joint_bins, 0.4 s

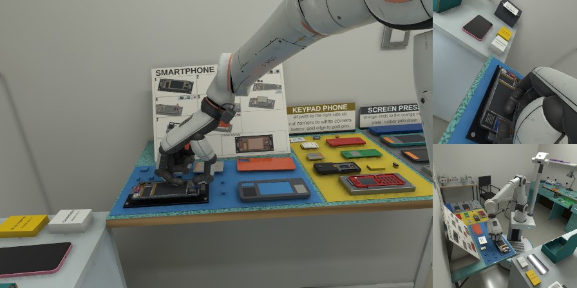R joints 39 15 99 21 64 -101, 566 -262 17, -4 -2 -100, 91 40 -4, 8, tips 24 46 152, 25 88 155, 9 61 105, -14 57 94, -30 55 84. Torso joints 422. Camera 199 216 378, 47 -79 -39, -87 -48 -6

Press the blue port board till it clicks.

128 123 116 116 144 136 18 128 127 130 128 128 128 128 128 128 128 128 128 128 128 128 128
